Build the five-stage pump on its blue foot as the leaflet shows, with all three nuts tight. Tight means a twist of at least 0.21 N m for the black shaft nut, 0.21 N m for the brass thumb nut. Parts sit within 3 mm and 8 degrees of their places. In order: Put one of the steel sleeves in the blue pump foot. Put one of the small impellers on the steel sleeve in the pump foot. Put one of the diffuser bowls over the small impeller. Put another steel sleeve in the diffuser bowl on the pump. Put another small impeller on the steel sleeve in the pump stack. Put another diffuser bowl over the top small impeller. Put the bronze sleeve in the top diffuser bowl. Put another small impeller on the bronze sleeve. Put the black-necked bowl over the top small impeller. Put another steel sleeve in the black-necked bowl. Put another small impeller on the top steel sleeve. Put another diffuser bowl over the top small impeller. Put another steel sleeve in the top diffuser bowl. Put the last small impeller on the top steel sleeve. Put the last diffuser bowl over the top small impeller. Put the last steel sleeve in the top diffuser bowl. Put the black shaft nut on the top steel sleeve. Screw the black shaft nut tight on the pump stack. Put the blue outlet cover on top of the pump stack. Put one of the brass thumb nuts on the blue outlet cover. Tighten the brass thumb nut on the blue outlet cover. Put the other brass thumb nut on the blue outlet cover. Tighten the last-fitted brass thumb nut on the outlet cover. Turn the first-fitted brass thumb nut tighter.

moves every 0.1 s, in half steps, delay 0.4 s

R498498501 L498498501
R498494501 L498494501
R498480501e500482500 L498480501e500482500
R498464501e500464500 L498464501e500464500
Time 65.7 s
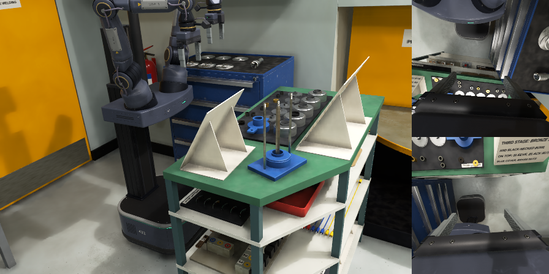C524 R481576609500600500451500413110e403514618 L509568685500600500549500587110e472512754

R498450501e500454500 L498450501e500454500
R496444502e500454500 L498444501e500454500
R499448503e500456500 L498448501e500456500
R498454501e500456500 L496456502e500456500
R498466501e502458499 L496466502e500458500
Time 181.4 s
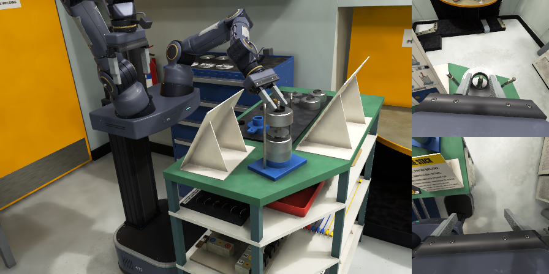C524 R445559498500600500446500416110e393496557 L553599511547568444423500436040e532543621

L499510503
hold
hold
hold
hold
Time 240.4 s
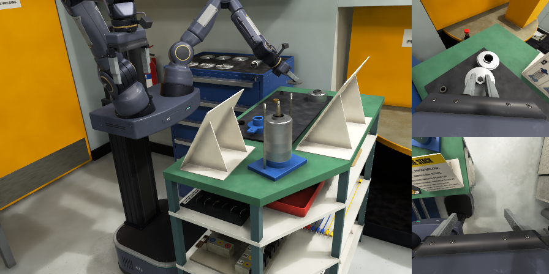C524 R445559498500600500446500416110e393496557 L602617663572568512517500401020e521516689

L467464393499524498500
L466464392500524500500
L466464392500526500500
L468466395500526500500
L468466395498524501500
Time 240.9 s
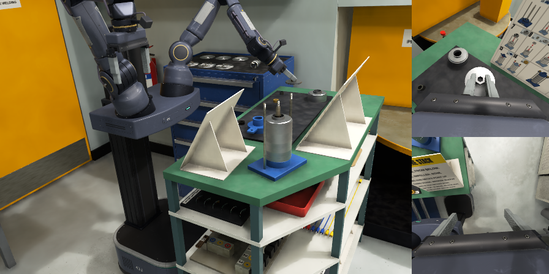C524 R445559498500600500446500416110e393496557 L592607633573568495493500400020e519513683

L467464393498524501500e509502473
L464464393500524500500
L465464394499526498500
L465464394499526498500
L466466396500526500500
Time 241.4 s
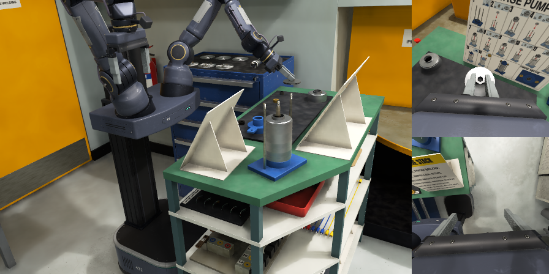C524 R445559498500600500446500416110e393496557 L585600608570568480473500404020e520511675

L464464393500524500500
L464464393498524501500e519516458
L465466397497524499500e519518458
L466464399499526498500e518520453
L465464397499526498500
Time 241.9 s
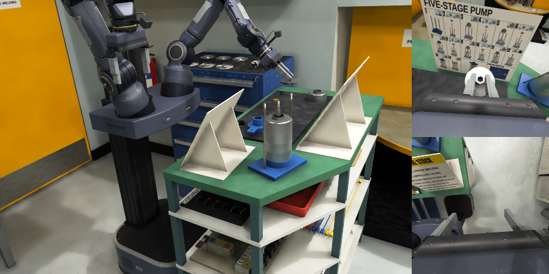C524 R445559498500600500446500416110e393496557 L576591580564568465452500412020e523513665

L463466394500524500500
L463470394498524501500
L461476392500522500500
L461484392499520498500
L459496396e501538415
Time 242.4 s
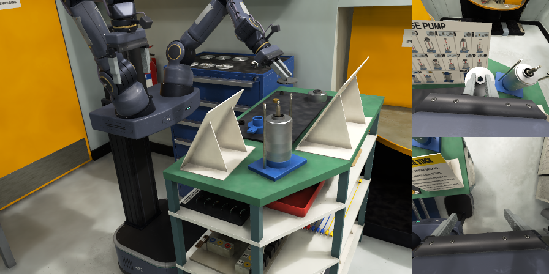C524 R445559498500600500446500416110e393496557 L567582552555568452434500425020e527517653

L463504405497504499500
L469508420
L474508436
L482506459
L490504480
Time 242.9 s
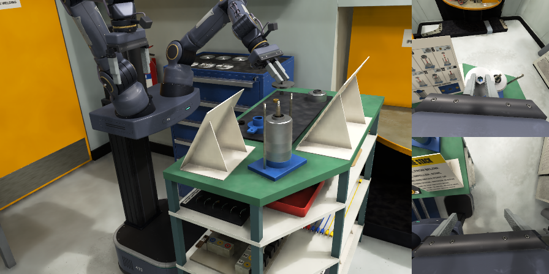C524 R445559498500600500446500416110e393496557 L558579524547568444423500436020e527526632

L497500495
hold
L499498503500500500500
hold
hold
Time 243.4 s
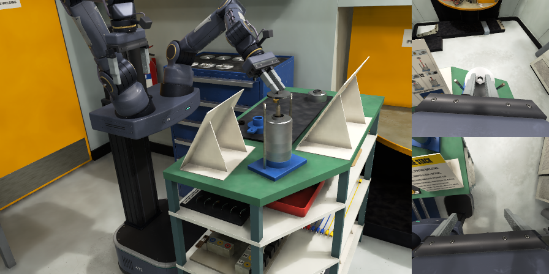C524 R445559498500600500446500416110e393496557 L553581511547568444423500436020e524530622

hold
hold
hold
hold
hold
L501496506
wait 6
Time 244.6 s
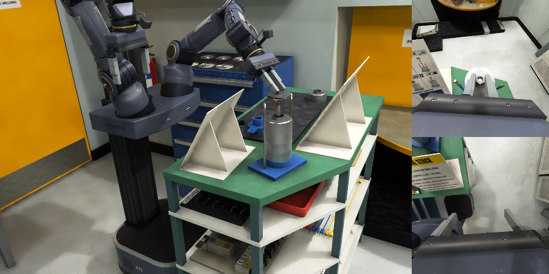C524 R445559498500600500446500416110e393496557 L553581512547568444423500436020e525530623

L496512505
L495526508
L497538507
L499542503
L499546503e509520492
L498546504e509522492
L498536504
L499524503500500500518
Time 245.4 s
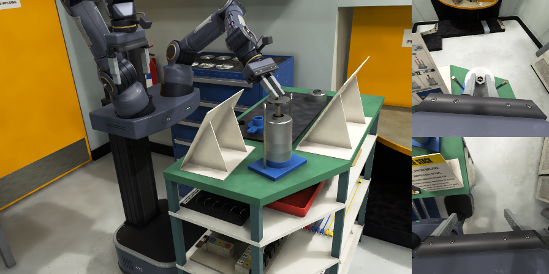C524 R445559498500600500446500416110e393496557 L553590512547568444423500436020e525531622

L499510503
hold
hold
hold
hold
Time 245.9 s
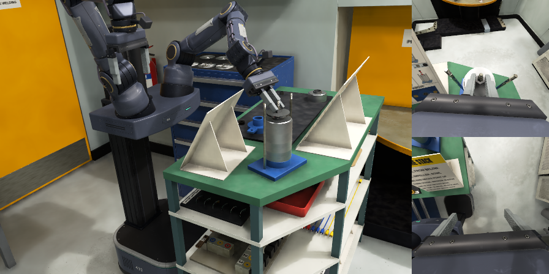C524 R445559498500600500446500416110e393496557 L553597512547568444423500436020e526535620

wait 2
L485484521
L470470542500500500524
L465456569500498500500
L475460589501496502500
L504478601505490504500e504456575
